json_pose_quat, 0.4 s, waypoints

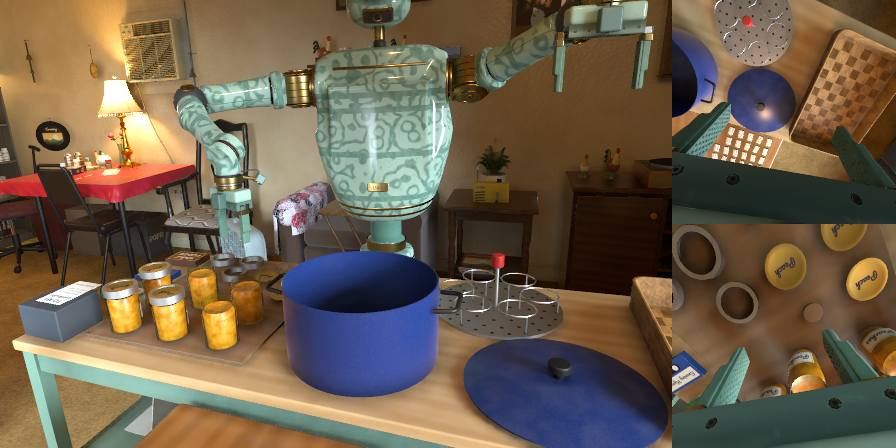R 391 -330 933, 1 0 -100, 48 88 0, 80. L 522 435 1263, 0 0 -100, 0 100 0, 110. Base. Camera 1428 199 1282, -93 -24 -28, -23 97 -5
{"right": {"position": [0.391, -0.330, 0.933], "rotation": [0.007, 0.248, 0.969, -0.001], "gripper": 0.080}, "left": {"position": [0.522, 0.435, 1.263], "rotation": [0.001, 0.000, -1.000, 0.000], "gripper": 0.110}, "base": [0.000, 0.000, 0.000]}

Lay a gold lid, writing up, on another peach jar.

{"right": {"position": [0.344, -0.277, 0.870], "rotation": [0.005, -0.140, 0.990, -0.001]}}
